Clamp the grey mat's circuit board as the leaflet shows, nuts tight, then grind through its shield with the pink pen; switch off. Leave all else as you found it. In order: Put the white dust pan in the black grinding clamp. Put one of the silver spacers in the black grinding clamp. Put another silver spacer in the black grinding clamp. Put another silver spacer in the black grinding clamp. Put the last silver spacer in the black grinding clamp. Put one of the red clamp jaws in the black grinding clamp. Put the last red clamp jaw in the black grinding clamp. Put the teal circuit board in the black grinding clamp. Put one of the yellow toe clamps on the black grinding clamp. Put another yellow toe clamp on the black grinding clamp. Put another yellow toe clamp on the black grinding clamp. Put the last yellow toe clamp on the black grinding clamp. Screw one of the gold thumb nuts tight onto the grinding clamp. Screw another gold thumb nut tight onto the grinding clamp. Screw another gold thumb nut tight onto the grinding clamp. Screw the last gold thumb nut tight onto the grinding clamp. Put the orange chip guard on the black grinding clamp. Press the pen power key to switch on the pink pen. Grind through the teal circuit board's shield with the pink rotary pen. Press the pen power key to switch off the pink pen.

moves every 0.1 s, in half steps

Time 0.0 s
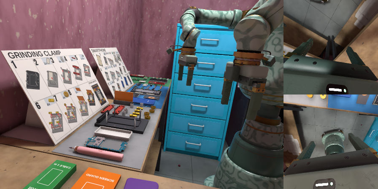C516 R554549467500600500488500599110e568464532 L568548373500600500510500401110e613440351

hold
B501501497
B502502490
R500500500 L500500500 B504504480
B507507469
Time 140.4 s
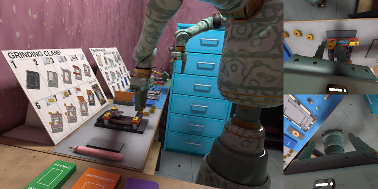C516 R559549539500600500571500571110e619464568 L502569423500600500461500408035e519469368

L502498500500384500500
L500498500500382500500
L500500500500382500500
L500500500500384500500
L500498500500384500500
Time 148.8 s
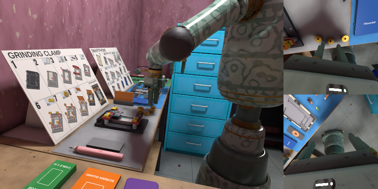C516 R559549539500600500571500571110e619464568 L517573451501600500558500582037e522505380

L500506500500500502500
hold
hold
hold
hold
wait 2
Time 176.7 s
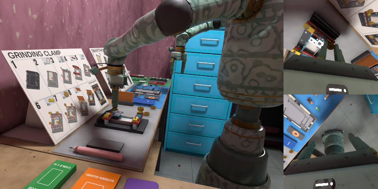C516 R559549539500600500571500571110e619464568 L476569429500600500488500599022e517489375

L502498498500616500500
L502498498500618500500
L502498498500618500500
L502496498500618500500
L502496498500616500500
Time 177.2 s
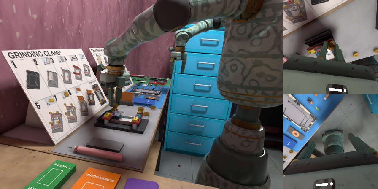C516 R559549539500600500571500571110e619464568 L476569429500600500583500556022e516486375

L500496496500616500500
L500496496500618500500
L500496496500618500500
L500496496500618500500
L500496496500616500500
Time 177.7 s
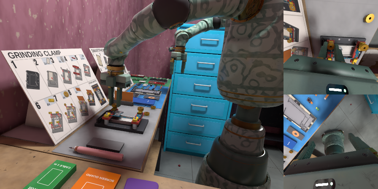C516 R559549539500600500571500571110e619464568 L476569429500600501587500451022e515484376

L500496496500616500500
L500496496500612500500
L500496496500592502500
L498496496500568502500
L498496496500536500500
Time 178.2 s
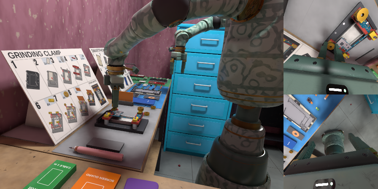C516 R559549539500600500571500571110e619464568 L476569429500600501522501402022e515483376

L498496496500512500513
hold
hold
hold
hold
hold
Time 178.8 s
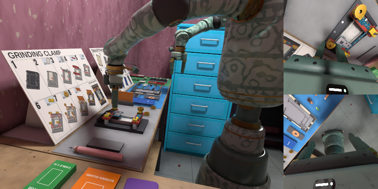C516 R559549539500600500571500571110e619464568 L476569428500600501520501402035e515483376

L502500502500450500500
L502500500500402500500
L500498500500384500500
L500498500498384500500
L500498500498384500500
